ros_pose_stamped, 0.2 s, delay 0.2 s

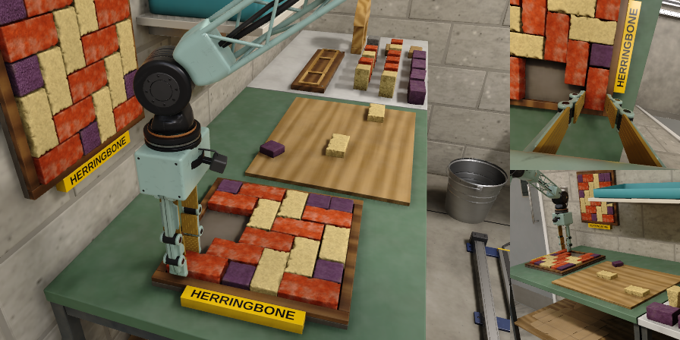R 943 291 56, -1 0 -100, -5 100 0, 51. Base. Camera 621 846 622, 27 -81 -52, -95 -32 1
pose: {position: {x: 0.9434, y: 0.2909, z: 0.0559}, orientation: {x: 0.024, y: -1.000, z: -0.002, w: 0.003}}
gripper: {position: 0.0512}
base: {forward: 0.0000, left: 0.0000, turn_left: 0.000}

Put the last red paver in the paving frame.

pose: {position: {x: 0.9435, y: 0.2911, z: 0.0518}, orientation: {x: 0.024, y: -1.000, z: -0.002, w: 0.002}}
gripper: {position: 0.0404}
